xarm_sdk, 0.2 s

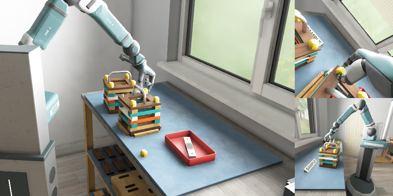R 371 -450 173, -10 8 -99, 59 -80 -12, 11, tips 12 28 124, 15 64 124, 6 44 64. Base. Camera -1035 -507 714, 92 3 -38, 4 -100 3
arm.set_servo_cartesian([371.3, -450.0, 173.4, -173.2, 1.8, 36.5])
arm.set_gripper_position(94)
arm.move_thumb(12.0, 28.3, 124.1)
arm.move_index(15.2, 63.9, 124.4)
arm.move_middle(6.5, 43.8, 64.5)
base.move(0.0, 0.0, 0.0)

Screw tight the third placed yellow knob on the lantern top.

arm.set_servo_cartesian([371.4, -451.0, 174.3, -173.2, -5.4, 23.5])
arm.set_gripper_position(0)
arm.move_thumb(16.0, 41.3, 121.1)
arm.move_index(17.2, 53.9, 121.3)
arm.move_middle(6.4, 43.8, 63.9)
base.move(0.1, 0.0, 0.0)
